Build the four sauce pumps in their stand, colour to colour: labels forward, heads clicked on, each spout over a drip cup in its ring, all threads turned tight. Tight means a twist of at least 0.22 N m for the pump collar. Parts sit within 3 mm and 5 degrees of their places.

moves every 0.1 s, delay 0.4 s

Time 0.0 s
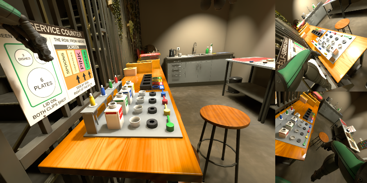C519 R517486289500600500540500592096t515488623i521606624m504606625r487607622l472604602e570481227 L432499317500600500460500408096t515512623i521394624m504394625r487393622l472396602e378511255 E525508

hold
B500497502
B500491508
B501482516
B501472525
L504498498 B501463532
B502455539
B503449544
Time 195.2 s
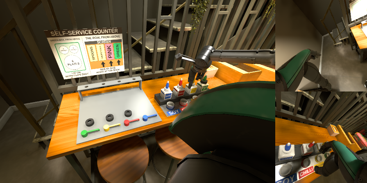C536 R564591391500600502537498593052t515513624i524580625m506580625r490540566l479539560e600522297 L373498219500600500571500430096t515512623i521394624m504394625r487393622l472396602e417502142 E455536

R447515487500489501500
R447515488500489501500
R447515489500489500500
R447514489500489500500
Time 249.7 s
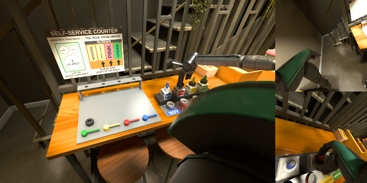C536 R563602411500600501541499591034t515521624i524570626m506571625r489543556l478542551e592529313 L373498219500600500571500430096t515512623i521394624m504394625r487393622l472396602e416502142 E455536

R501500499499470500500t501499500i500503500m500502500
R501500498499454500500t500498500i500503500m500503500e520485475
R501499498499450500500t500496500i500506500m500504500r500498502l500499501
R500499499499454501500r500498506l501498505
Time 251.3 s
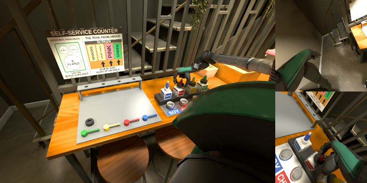C536 R564602411500600500426500567046t515516625i523578626m506577625r490541565l479539559e592535315 L373498219500600500571500430096t515512623i521394624m504394625r487393622l472396602e417502142 E455536

R502500499501537500500t500503499i500498499m500499499
R502500499501540500500t501509498i500497499m500497499r500500499l500500499
R500500500501539500500t502515497i499496498m500495498r500500497l501500497
R499500501501536500500t502516497i499493498m500493498
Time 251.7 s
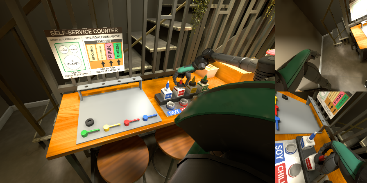C536 R563601411500600500417500555037t515519625i524570626m506572626r490540566l479539559e588538320 L373498219501600500571500430096t515512623i521394624m504394625r487393622l472396602e417502141 E455536

R499500501500534500500t502514497r500500497l501501497e500487497
R499499500500535500500m500492498r500500497l501500497
R500499500501537500500i499492499l500500498
R500499501501538500500r500501497l500500498
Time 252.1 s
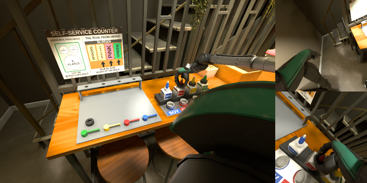C536 R564602411500600501459499591035t515521624i524571625m506572625r490540564l479539557e594531312 L373498219500600500571500430096t515512623i521394624m504394625r487393622l472396602e417502142 E455536

R500499501501542500500
R500500501501549500500t503514497r500501497l500501498
R501500501500551499500t502508499i499496499m500496499r500500499l500500499
R500500500500545499500t500501500i500499500m500499500r500499501l500500501
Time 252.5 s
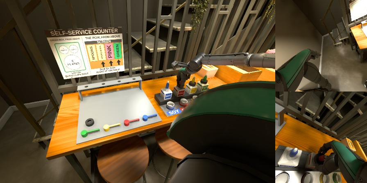C536 R563602411500600500510500600034t515521624i524570625m507571625r490540561l479539554e593526311 L373498219500600500571500430096t515512623i521394624m504394625r487393622l472396602e417502142 E455536

R500500500500526500500t500499500i500501500m500501500
R500500500500496500500t500499500i500502500m500502500
R501499499499470500500t500499500i500503500m500502500e514489484
R501499498499454500500t500498500i500503500m500503500
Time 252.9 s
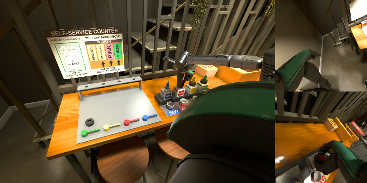C536 R564602411500600501570499571035t515520624i524570626m507571625r490541558l478540552e588531319 L373498219500600500571500430096t515512623i521394624m504394625r487393622l472396602e417502142 E455536

R500500499499450500500t500496500i500506500m500504500r500500502l500500502
R500500499499454500500t500497500r500501503l501499503
R500500500499459501500i499503500r500501503
R500500500500462501500r500501503l501499502
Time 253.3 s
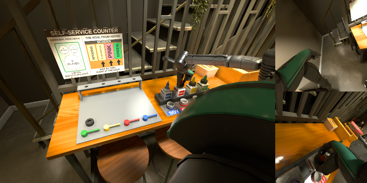C536 R564602411501600501559499581040t515519624i525573626m507574625r490540560l478540554e588532319 L373498219501600500571500430096t515512623i521394624m504394625r487393622l472396602e417502142 E455536

R501499501500464501500r500500502l500500502
R501499501500466501500r500500502
R501499500500465501500r500500502l500500501e501520503
R500500500500461501500l500500501
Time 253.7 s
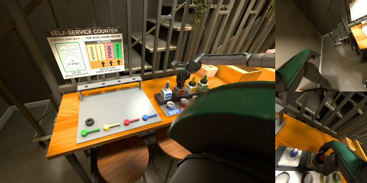C536 R563602411501600500497500600047t514516624i524578626m507578625r490541563l479539557e593526312 L373498219501600500571500430096t515512623i521394624m504394625r487393622l472396602e417502142 E455536

R499500500500458501500t501501500i500499500m500499500
R499500500500459500500t501505500i500494500m500495500
R499500501500462500500
R499499500500473500500t500505500i500494500m500495500
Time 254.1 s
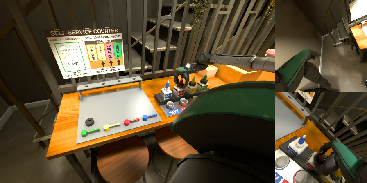C536 R564601411500600500448500585047t514515624i524578626m507578625r490541565l479539559e594531311 L373498219501600500571500430096t515512623i521394624m504394625r487393622l472396602e417502142 E455536

R499499500500487500500t500499500i500494500m500495500
Ri500494500m500499500
Rt499504499i500498499m500499499
Rt500512499i500498499m500497499r500500498l501501499
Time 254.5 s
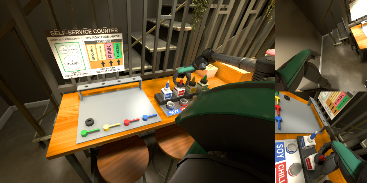C536 R563602411499600500410499543039t515519624i524573626m507573626r490541566l478539559e587538320 L373498219500600500571500430096t515512623i521394624m504394625r487393622l472396602e417502142 E455536

Rt500514498i499497499m500495499r500500497l501501497
Rt500511498
R500500500500510500500i499494499m499493498r500500497l501500497
R500500500500525500500r500500497
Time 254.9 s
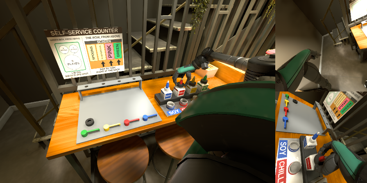C536 R563601411499600500407499538037t516518624i524570626m507571625r490541566l478539559e585539324 L373498219501600500571500430096t515512623i521394624m504394625r487393622l472396602e417502142 E455536

R501500500500535499500l500500498
R502500500501538499500r500500497l500500498
R501500500501539500500t501511498l500500498
R500500500501538500500t501513498i499494499r500501497l500501498
